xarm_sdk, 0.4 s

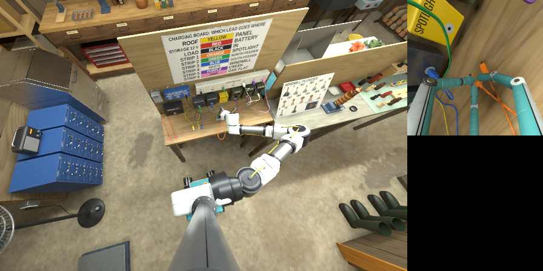R 592 -297 44, 62 3 -79, -79 -3 -62, 5, tips 0 -6 196, 10 4 198, -10 4 198. Base. Camera 39 -23 1047, 36 -9 -93, -24 -97 0
arm.set_servo_cartesian([592.2, -297.2, 43.7, -141.8, 0.2, -87.9])
arm.set_gripper_position(26)
arm.move_thumb(0.0, -5.8, 196.0)
arm.move_index(9.9, 3.5, 198.0)
arm.move_middle(-10.4, 3.7, 197.9)
base.move(0.0, 0.0, 0.0)

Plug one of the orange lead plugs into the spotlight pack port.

arm.set_servo_cartesian([590.6, -352.3, 72.8, -135.3, 0.2, -81.0])
arm.set_gripper_position(42)
arm.move_thumb(0.0, 4.7, 192.1)
arm.move_index(-11.8, -6.7, 188.6)
arm.move_middle(11.2, -6.0, 188.6)
